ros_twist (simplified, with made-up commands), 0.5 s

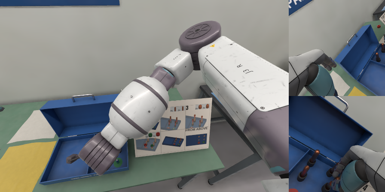R 466 87 113, 5 -3 -100, 99 -10 5, 5, tips 22 44 153, 30 71 154, 6 69 154. L 487 496 357, 1 1 -100, -90 44 -1, 119, tips 22 14 152, 30 -130 154, 6 -130 154. Base. Head -10 42. Camera 198 -15 649, 73 -13 -67, -17 -98 0

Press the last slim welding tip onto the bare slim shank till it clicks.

right_twist: {linear: {x: 0.002, y: 0.000, z: -0.006}, angular: {x: 0.01, y: -0.01, z: 0.00}}
right_gripper: {position: 0.000}
right_thumb: {thumb_x: 0.000, thumb_y: 0.000, thumb_z: 0.000}
right_index: {index_x: 0.000, index_y: 0.000, index_z: 0.000}
right_middle: {middle_x: 0.000, middle_y: 0.000, middle_z: 0.000}
left_twist: {linear: {x: 0.000, y: 0.000, z: 0.000}, angular: {x: 0.00, y: 0.00, z: 0.00}}
left_gripper: {position: 0.119}
left_thumb: {thumb_x: 0.000, thumb_y: 0.000, thumb_z: 0.000}
left_index: {index_x: 0.000, index_y: 0.000, index_z: 0.000}
left_middle: {middle_x: 0.000, middle_y: 0.000, middle_z: 0.000}
cmd_vel: {linear: {x: 0.000, y: 0.000}, angular: {z: 0.000}}
head: {pan: 0.00, tilt: 0.00}
